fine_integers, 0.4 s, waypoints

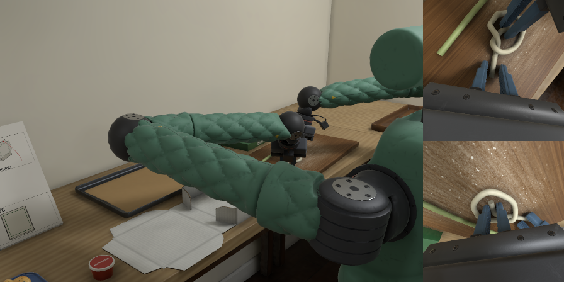R 642 -278 33, 9 30 -95, -96 29 1, 13. L 597 -204 34, 38 -44 -82, -76 -65 0, 23. Camera -317 882 599, 73 -60 -32, -64 -77 -2
64183,-27825,3271,-17123,23141,2780,1287,59695,-20354,3361,25230,-11635,8004,2294

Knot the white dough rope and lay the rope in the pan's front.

64191,-27826,3288,-17117,23142,2815,842,59707,-20347,3324,25241,-11639,7976,1849
